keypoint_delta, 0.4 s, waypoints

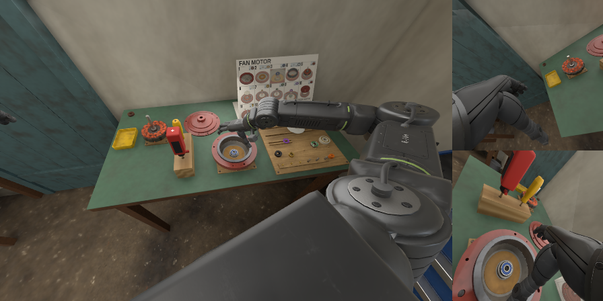R 32 466 400, -2 100 1, -86 -2 51, 81, tips 13 -29 91, 18 108 91, 3 109 93, -10 109 89, -25 104 72. L -445 217 203, 0 100 0, 46 0 -89, 81, tips 13 10 103, 18 -89 104, 3 -90 105, -11 -90 102, -24 -88 86. Base. Camera 569, 0 80 60, 100 0 0

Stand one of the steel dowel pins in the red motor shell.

R499500499t500500500i500500500m500500500r500501501l500500500 L498501499501499500501499500 B504481450
